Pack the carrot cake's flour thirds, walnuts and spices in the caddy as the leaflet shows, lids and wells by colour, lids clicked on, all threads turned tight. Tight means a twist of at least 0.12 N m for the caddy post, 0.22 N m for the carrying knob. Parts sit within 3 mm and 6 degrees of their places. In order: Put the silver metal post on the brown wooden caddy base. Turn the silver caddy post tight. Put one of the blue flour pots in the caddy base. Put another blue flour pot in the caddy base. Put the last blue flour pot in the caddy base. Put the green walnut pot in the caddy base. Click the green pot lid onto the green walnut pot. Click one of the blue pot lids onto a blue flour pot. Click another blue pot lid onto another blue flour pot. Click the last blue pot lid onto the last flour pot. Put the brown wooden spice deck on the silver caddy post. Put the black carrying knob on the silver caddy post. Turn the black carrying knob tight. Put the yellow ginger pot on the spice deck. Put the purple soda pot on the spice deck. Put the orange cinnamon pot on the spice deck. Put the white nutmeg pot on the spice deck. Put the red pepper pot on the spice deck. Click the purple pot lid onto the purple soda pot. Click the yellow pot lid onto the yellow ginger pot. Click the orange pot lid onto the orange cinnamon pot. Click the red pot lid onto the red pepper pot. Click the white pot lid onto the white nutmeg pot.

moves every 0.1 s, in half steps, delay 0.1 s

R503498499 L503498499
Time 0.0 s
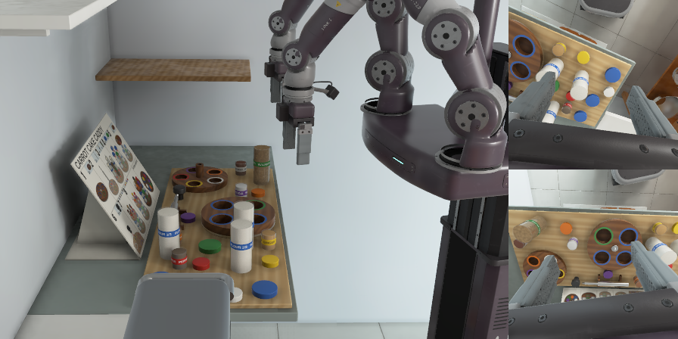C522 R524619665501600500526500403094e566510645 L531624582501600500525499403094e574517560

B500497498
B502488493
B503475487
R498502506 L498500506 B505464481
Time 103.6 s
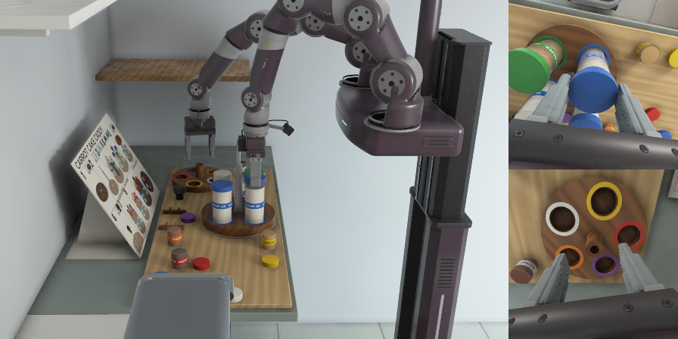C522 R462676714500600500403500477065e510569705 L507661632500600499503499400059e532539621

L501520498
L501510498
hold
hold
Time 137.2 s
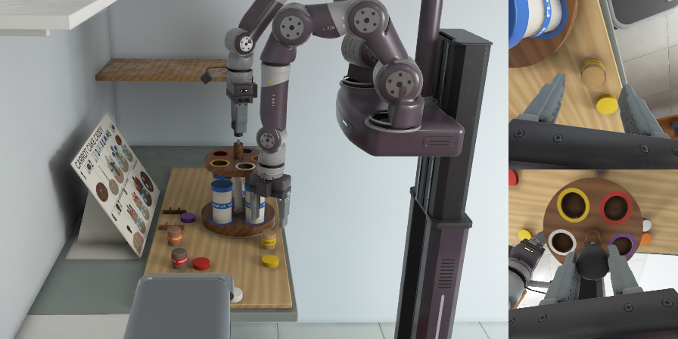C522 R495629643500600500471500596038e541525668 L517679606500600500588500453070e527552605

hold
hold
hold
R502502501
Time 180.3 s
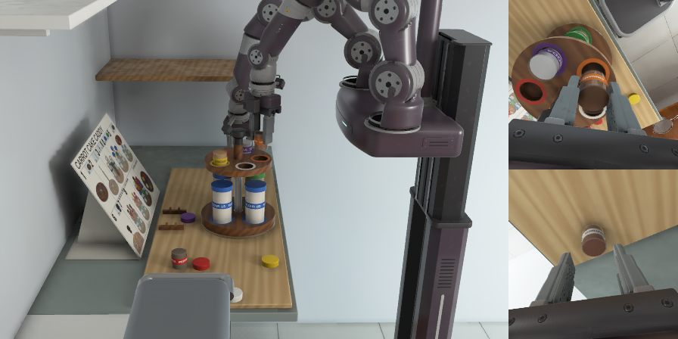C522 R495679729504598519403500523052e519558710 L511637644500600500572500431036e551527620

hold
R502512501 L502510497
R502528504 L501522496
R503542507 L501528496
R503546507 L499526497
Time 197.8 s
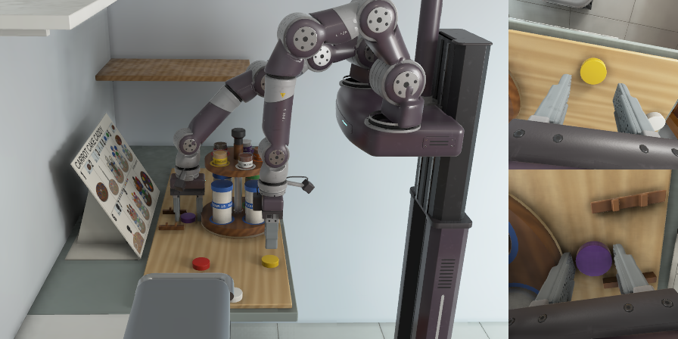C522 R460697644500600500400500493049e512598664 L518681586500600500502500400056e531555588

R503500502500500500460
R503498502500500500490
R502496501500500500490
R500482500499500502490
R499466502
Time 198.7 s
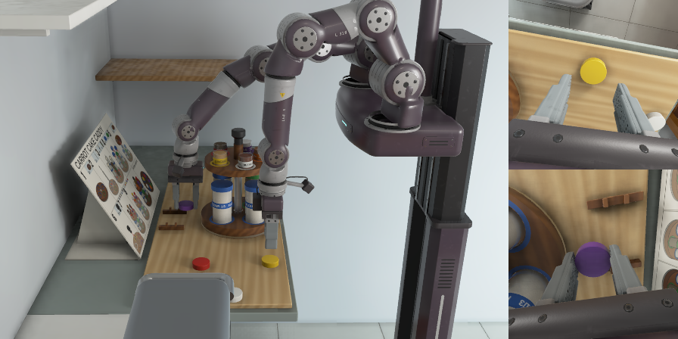C522 R458685644499600499400499493043e511585664 L517682586500600500502500400056e531555588

R499392509
R507394519501498498500
R520402535501494498500
R534412549501492498500
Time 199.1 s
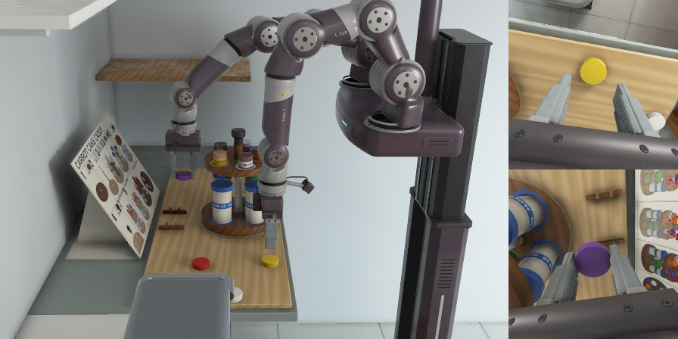C522 R458662646499600499400499493043e512565666 L517682586500600500502500400056e531555588

R549426564501490498500
R557440572502488497500
R562448576502486497500
R566450571502486497500
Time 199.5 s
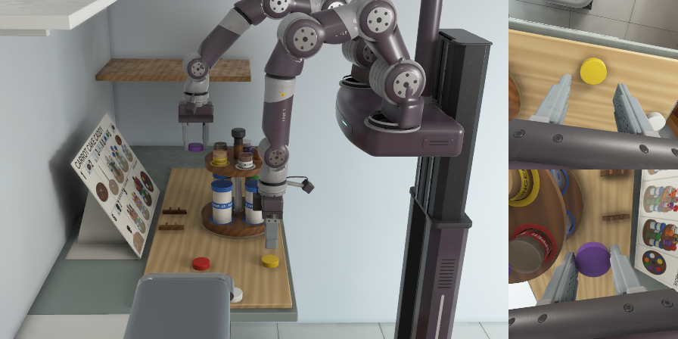C522 R466647658499600499401498486043e519545674 L518681586500600500502500400056e531555588

R576448556501486498500
R585448535501486498500
R587452496502488497500
R584462460502490497500
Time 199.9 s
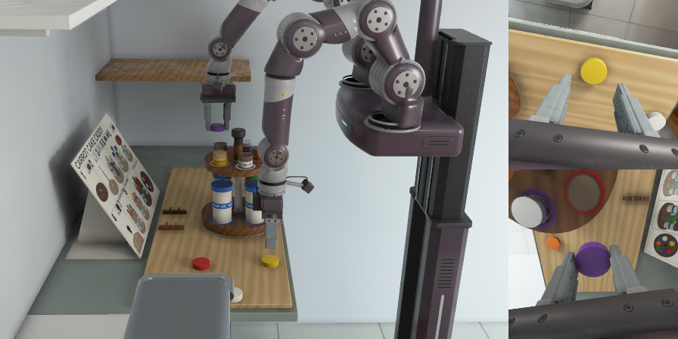C522 R482636670499600499403498475043e531529681 L517681586500600500502500400056e531555588

R575484442499490497500
R563504441499492497500
R540520462
R517528485
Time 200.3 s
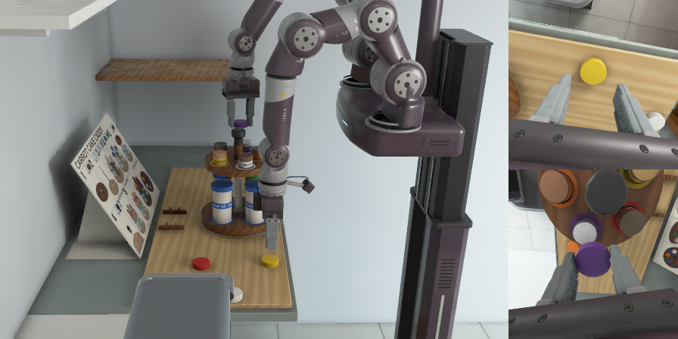C522 R498632660499600500405500469043e541522676 L518681586500600500502500400056e531555588

R506520499
hold
R504498501
hold
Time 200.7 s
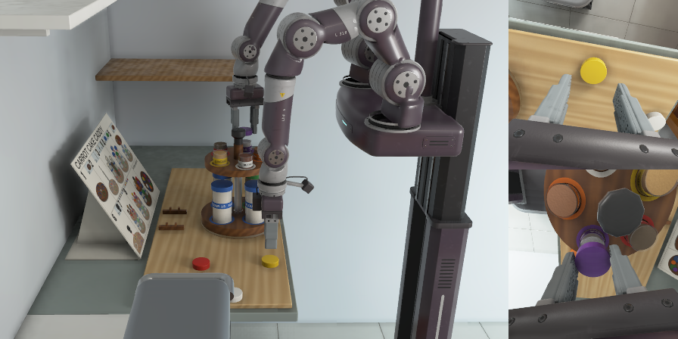C522 R499636658500600500405500468043e540524674 L517682586500600500502500400056e531555588

hold
hold
R502506501e502510501
R503514499
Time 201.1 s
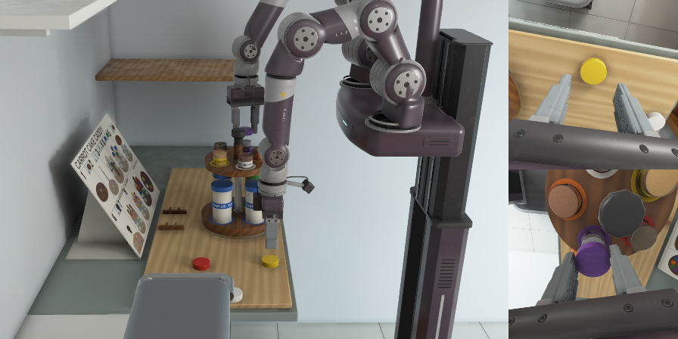C522 R500636658500600500405500468043e540524674 L518681586500600500502500400056e531555588

R504516498
R504514498
R503514499
R500510500
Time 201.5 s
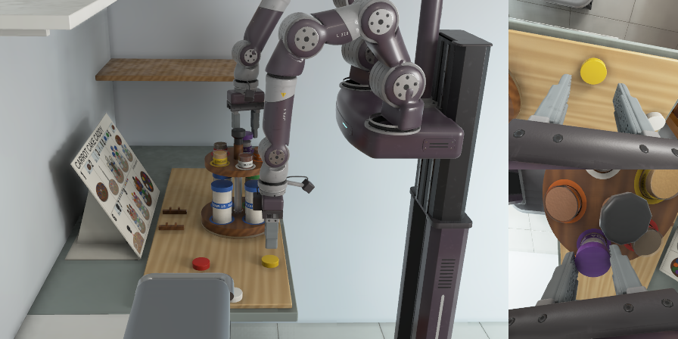C522 R500639657500600500405500468043e539527674 L518681586500600500502500400056e531555588

R502510501
R503510502
hold
hold
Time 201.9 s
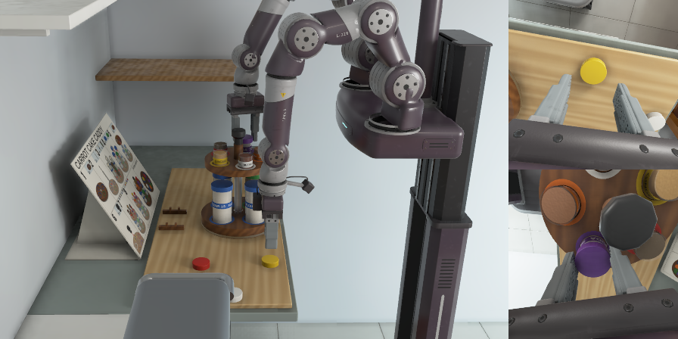C522 R500642657500600500405500468043e538528673 L518681586500600500502500400056e531555588

hold
R502510501 L502514501
R502518501e491508496 L502534501e496534499
R502518501e489510495 L502550501e496552499
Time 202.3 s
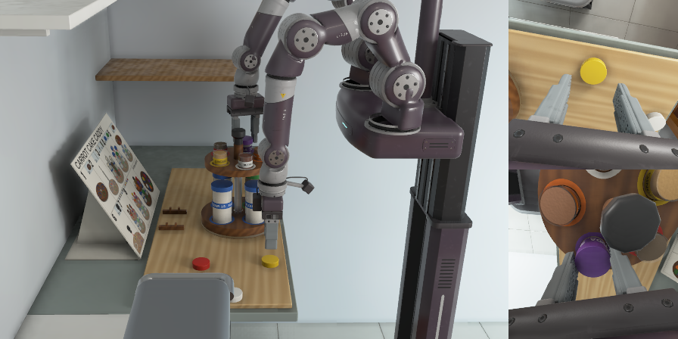C522 R500643657500600500405500468043e537529673 L517683586500600500502500400056e531557588

R503520499e489510495 L500558500e493556500
Re489510495 L500550500e493550500
R503514499 L500538500
R503500499 L500520500499500502500
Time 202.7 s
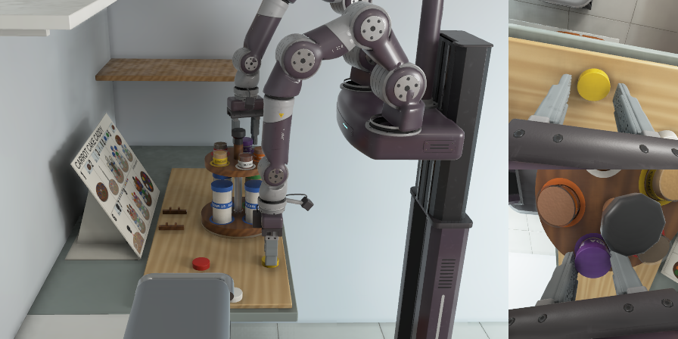C522 R500644657500600500405500468043e536529672 L518694586500600500502500400056e529568587

R503486499
R503484499
hold
hold
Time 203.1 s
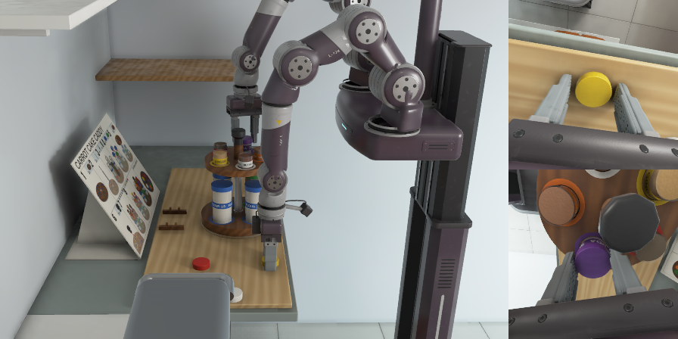C522 R500642657500600500405500468043e537528673 L517697586500600500502500400056e529571587

hold
R502506501
R502512504
R503510502
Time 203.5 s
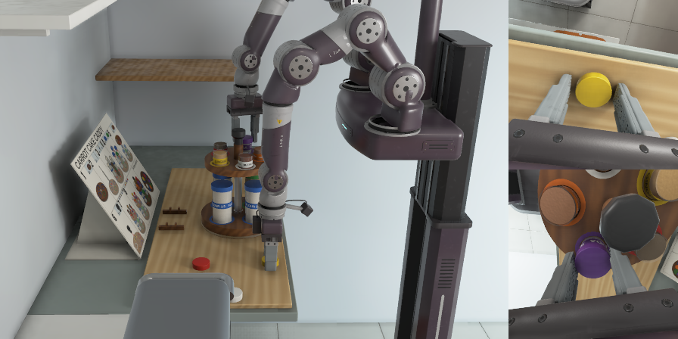C522 R500643657500600500405500468043e537528673 L517697586500600500502500400056e529571587

R502502501
hold
hold
R502500501500500500513 L502498501500500500460
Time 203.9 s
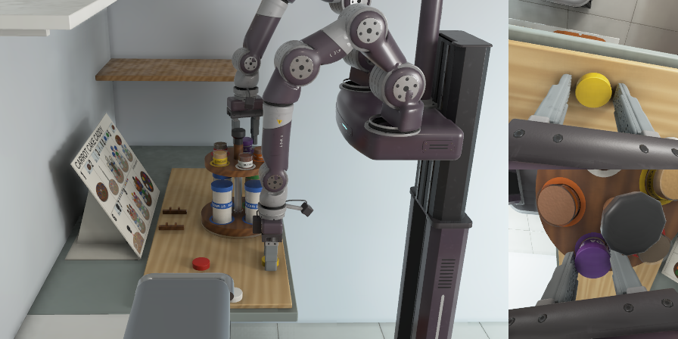C522 R500644657500600500405500468043e536529673 L518697586500600500502500400056e529571587

L502498501500500500460
L502498501500500500460
L502498501500500500490
R502496501 L502496501500500500490
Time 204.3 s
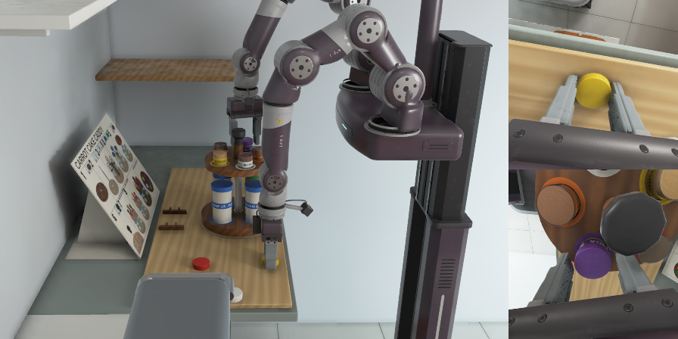C522 R500644657500600500405500468056e536529673 L517697586500600500502500400042e529570587

R502484501 L503484499500500500490
R503468502e504494505 L502466501e496466499
R509444516500492500500e534470521 L499436504e493438503
R514432536499484502500e527480518 L494412508e504418508
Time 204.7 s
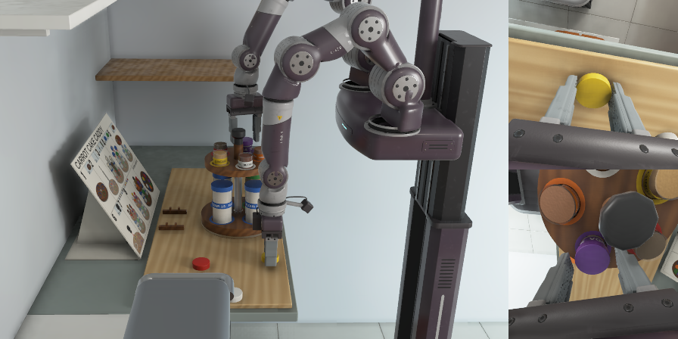C522 R500641657500600500405500468056e538527673 L518693586500600500502500400042e529567587

R524462564500472500500e535472541 L488402518
R531500586500462500500 L475402529
R531528593502458501500 L464412543
R527542588502460501500 L451420551
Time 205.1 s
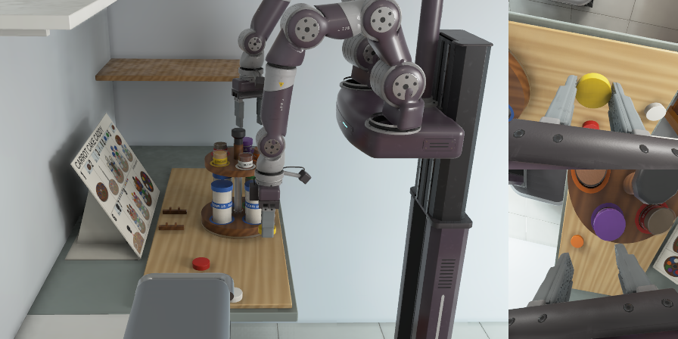C522 R504633669500600499413500450056e545521682 L514674589499600500502500400042e533549591

R524556576503464499500 L445428557
R520566559503472499500 L442432562
R517572543503480499500 L440432564
R514574529502486501500 L442432562
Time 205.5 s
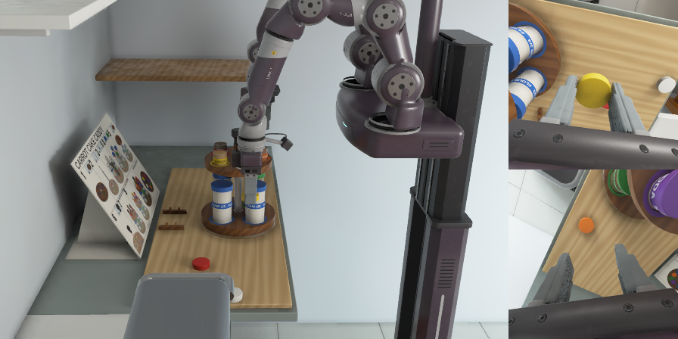C522 R508643684500600499428499431056e541526689 L505659599500600499502499400042e536539600

R509574516 L445434564
R504572508502498501500 L447434568
R503572502 L454434572
R503572499 L463436576
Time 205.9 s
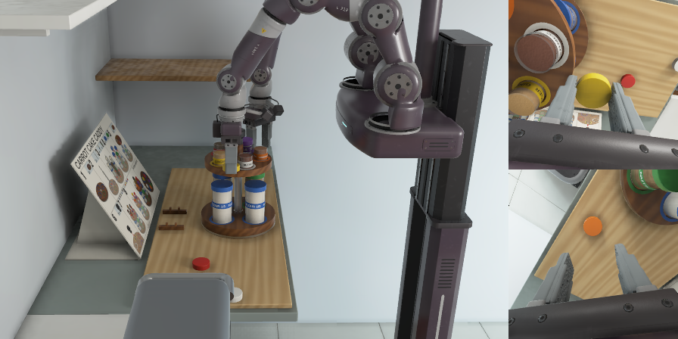C522 R510661689501600500434500425056e531537690 L491643615500600499502499400042e536534607

R503570499 L474448581
R503566499 L484468578
R503556499 L493496550
R503540499 L498520521
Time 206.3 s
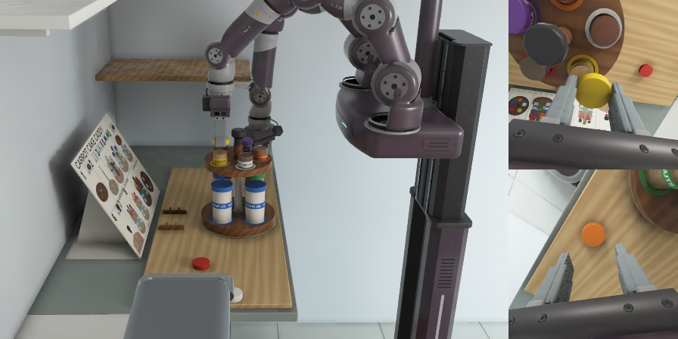C522 R510674690501600500434500425056e524550690 L484634629500600499502499400042e536533614

R501518498 L502520504
hold
R503498499
hold
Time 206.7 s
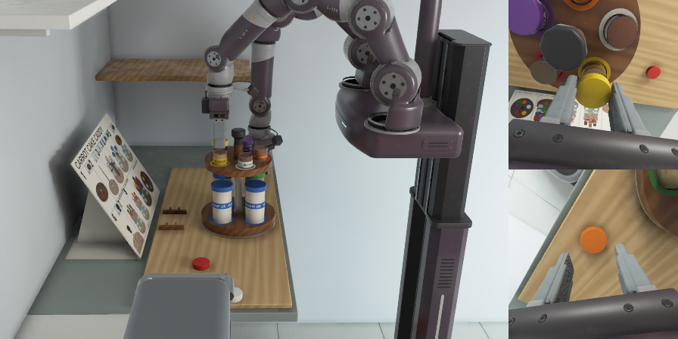C522 R510682690500600500434500425056e522555690 L484636634500600499502499400042e535535616

hold
hold
R499500497 L501498498
R501500496 L502498497
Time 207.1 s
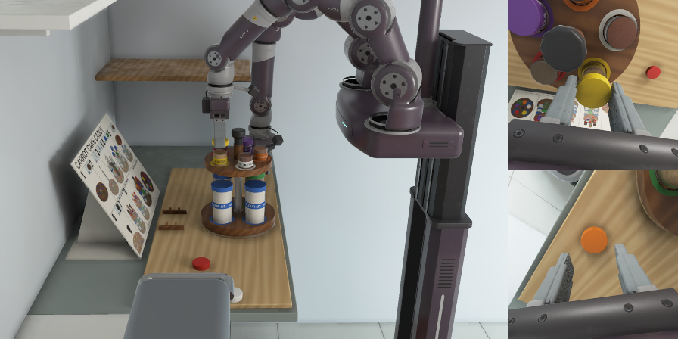C522 R510682690500600500434500425056e522555690 L484636634500600499502499400042e535535616

R502498497 L502498497
hold
hold
hold
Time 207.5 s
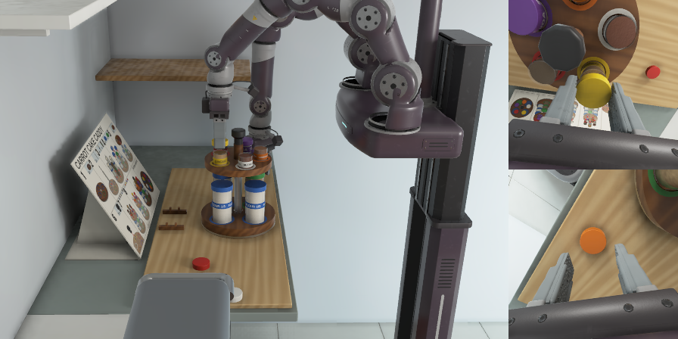C522 R510682689500600500434500425056e522555690 L484636634500600499502499400042e535535616

L503506499
L503514499
L503516499
L503516499
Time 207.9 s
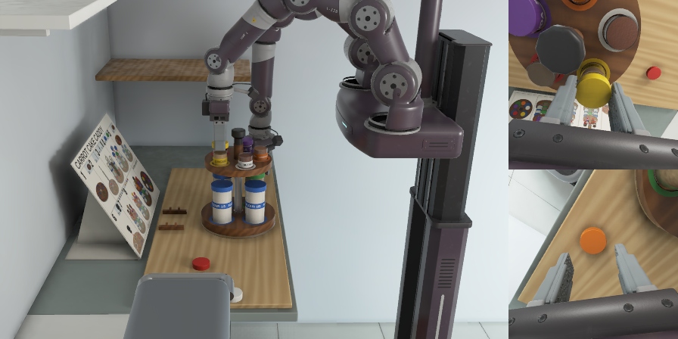C522 R510682689500600500434500425056e522555690 L484638634500600499502499400042e534536616

L503518499
L503518499
L503512499
hold
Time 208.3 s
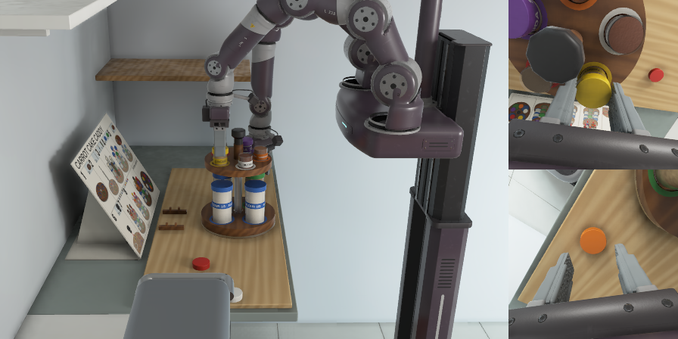C522 R510682689500600500434500425056e522555690 L484642634500600499502499400042e533538617

hold
hold
hold
R503516499e506518499 L501508498e498500499
R503534499 L501518498
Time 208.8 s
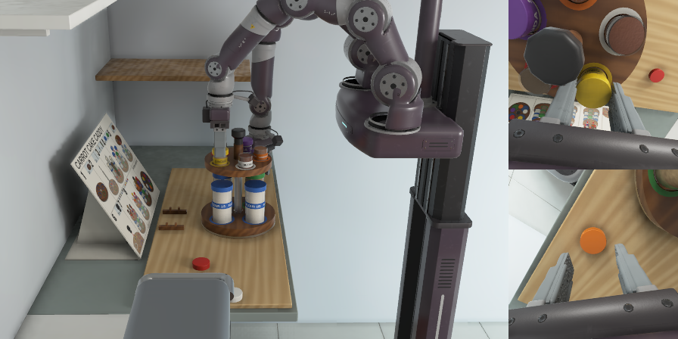C522 R510682689500600500434500425056e522555690 L484643634500600499502499400042e533538617

R501548498e497550498 L503518499e493508503
R500556500 L503520499500500500500
R500552500
R500538500 L503516499
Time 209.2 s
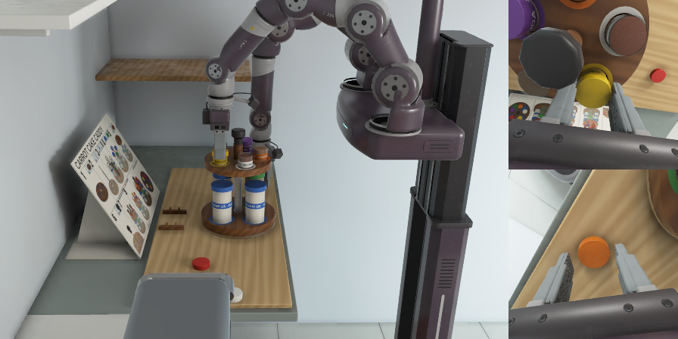C522 R510693689500600500434500425056e521566690 L484644634499600500502500400042e532539617

R500520500 L503502499
L503488499
L503486499
hold
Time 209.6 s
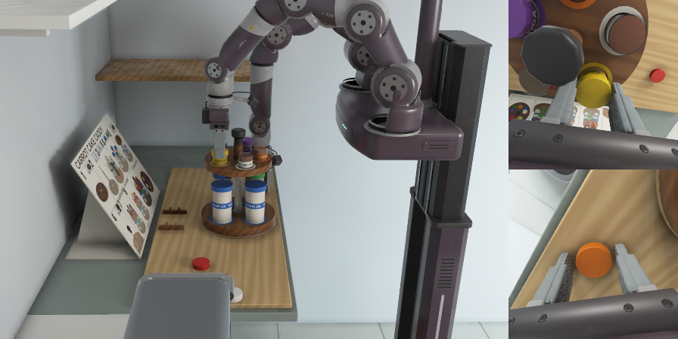C522 R510697689501600500434500425056e520570690 L483643634500600500502500400042e532538617

hold
hold
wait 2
L503504499
L501510498
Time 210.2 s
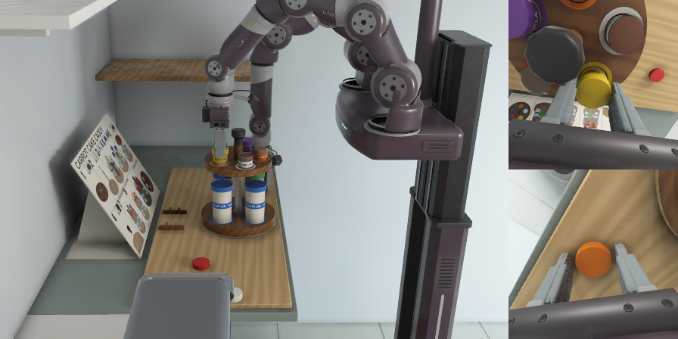C522 R510697689500600500434500425056e520570690 L484642634500600500502500400042e532538617

L501508498
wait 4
L504500498
hold
hold
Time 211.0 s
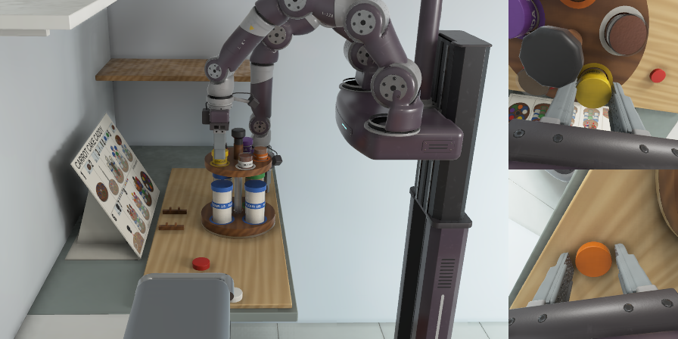C522 R510697689500600500434500425056e520570690 L484644634500600500502500400042e532539617

R503498499500500500460 L503500499500500500514
R503498499500500500460
R501498498500500500460
R501500498500500500490
R502490501500500500490 L503490499
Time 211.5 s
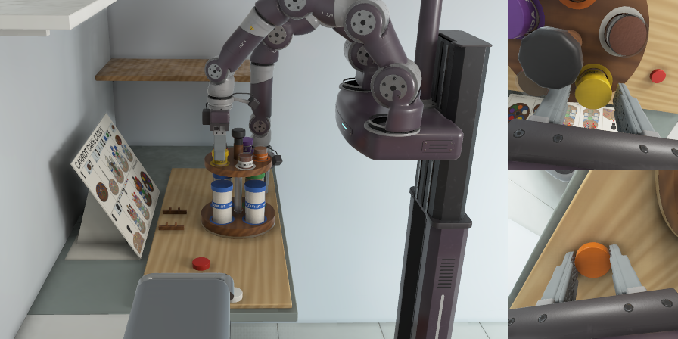C522 R510697689500600500434500425042e520570690 L484644634500600500502500400056e532539617

R502472501500500500490 L503474499
R503446499 L502454487
R504418498 L496434466
R504398498 L492448440
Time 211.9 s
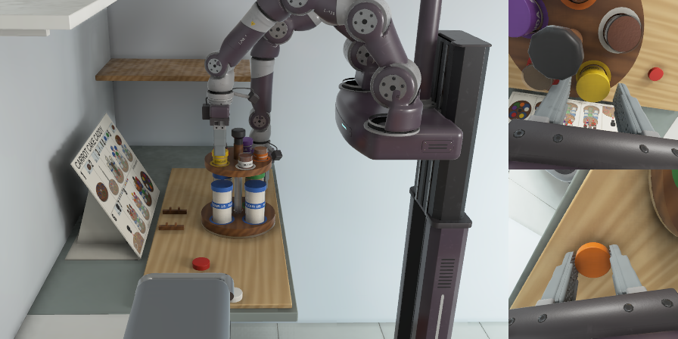C522 R510693690500600500434500425043e522565690 L484640634500600500502500400056e534535616

R503388499 L489490413
R504388491 L486526399
R506392477 L483542397
R509400458499500497500 L483546397
